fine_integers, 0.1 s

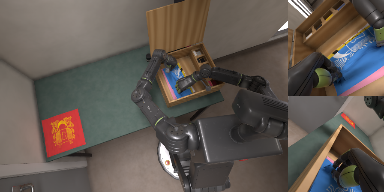R 378 75 44, -2 13 -99, -24 96 13, 0, tips 18 48 120, 22 60 125, 5 43 122, -13 52 122, -29 54 110. L 550 125 43, -3 13 -99, -20 97 13, 0, tips 14 -54 121, 22 -50 125, 3 -51 126, -13 -52 122, -29 -53 110. Base. Camera -19 337 1194, 32 -1 -95, -12 -99 -3
37798,7468,4356,3764,-31084,-2106,0,1753,4777,11985,2164,5964,12500,494,4252,12156,-1304,5157,12168,-2881,5382,10979,54956,12466,4333,3214,-30993,-2053,0,1405,-5386,12140,2238,-5028,12508,301,-5126,12551,-1295,-5241,12216,-2856,-5309,10971,0,0,0

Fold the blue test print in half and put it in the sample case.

37741,7539,4351,3772,-31169,-1480,2537,1449,2325,12498,2112,6922,12592,404,6329,12549,-1303,6810,12172,-2828,7081,10932,54951,12634,4343,3226,-31082,-1427,2043,1590,-2849,12385,2178,-6682,12543,445,-6582,12439,-1266,-6875,12208,-2807,-7066,10922,1,6,-4
